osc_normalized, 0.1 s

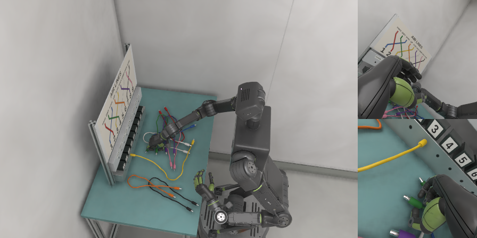R 551 -76 -4, 0 1 -100, 98 19 0, 13, tips 17 27 107, 17 66 107, 6 43 74, -10 40 66, -21 39 60. L 211 182 251, 8 -99 7, -86 -11 -51, 29, tips 15 -25 125, 21 -69 125, 4 -69 125, -12 -69 122, -27 -71 109. Base. Camera 154 1072 1746, 13 -63 -77, -98 -19 -2

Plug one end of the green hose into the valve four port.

[-0.001, 0.000, -0.005, 0.000, 0.000, 0.000, 0.74, 0.000, 0.000, 0.000, 0.000, 0.000, 0.000, 0.000, 0.000, 0.000, 0.000, 0.000, 0.000, 0.000, 0.000, 0.000, 0.000, 0.000, 0.000, 0.000, 0.000, 0.000, 0.39, 0.000, 0.000, 0.000, 0.000, 0.000, 0.000, 0.000, 0.000, 0.000, 0.000, 0.000, 0.000, 0.000, 0.000, 0.000, 0.000, 0.000, 0.000]
